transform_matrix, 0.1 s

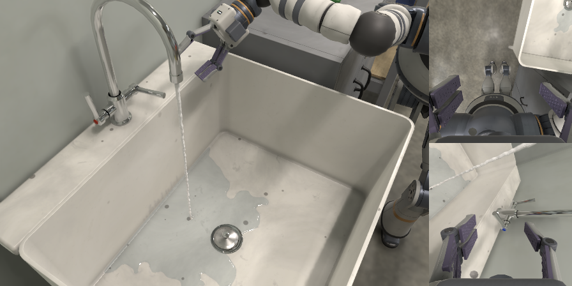R 397 -636 435, 72 -48 -50, 28 -46 85, 80. L 279 -32 525, 0 0 -100, 0 -100 0, 120. Camera 1073 -297 995, -61 -26 -75, -38 93 -1
right matrix: 0.634 0.277 0.722 0.397 0.748 -0.455 -0.482 -0.636 0.195 0.846 -0.496 0.435; gripper: 0.080
left matrix: 1.000 0.000 0.000 0.279 0.000 -1.000 0.000 -0.032 0.000 0.000 -1.000 0.525; gripper: 0.120

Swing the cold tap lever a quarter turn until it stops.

done
